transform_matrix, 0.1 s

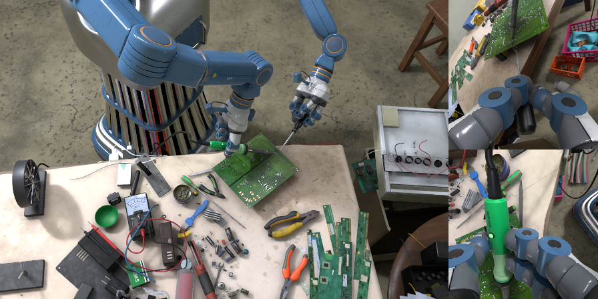R 465 -161 93, 2 -52 -86, -75 56 -35, 14, tips 0 -45 120, 15 -9 106, -16 -9 107. L 573 58 42, 15 -87 -48, -82 16 -55, 0, tips 0 15 116, 16 1 115, -15 -17 119. Camera 826 -655 1196, -27 37 -89, 78 62 2
right matrix: -0.658 -0.753 0.021 0.465 -0.652 0.555 -0.516 -0.161 0.377 -0.354 -0.856 0.093; gripper: 0.014; thumb: 0.000 -0.045 0.120; index: 0.015 -0.009 0.106; middle: -0.016 -0.009 0.107
left matrix: -0.553 -0.820 0.147 0.573 -0.471 0.162 -0.867 0.058 0.687 -0.548 -0.476 0.042; gripper: 0.000; thumb: 0.000 0.015 0.116; index: 0.016 0.001 0.115; middle: -0.015 -0.017 0.119

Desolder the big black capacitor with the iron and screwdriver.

right matrix: -0.658 -0.753 0.021 0.464 -0.652 0.555 -0.517 -0.161 0.378 -0.353 -0.856 0.090; gripper: 0.000; thumb: 0.000 -0.030 0.118; index: 0.015 -0.018 0.094; middle: -0.015 -0.016 0.099
left matrix: -0.552 -0.820 0.148 0.574 -0.471 0.161 -0.867 0.056 0.688 -0.549 -0.476 0.041; thumb: -0.002 0.007 0.112; index: 0.015 0.002 0.115; middle: -0.010 -0.003 0.110
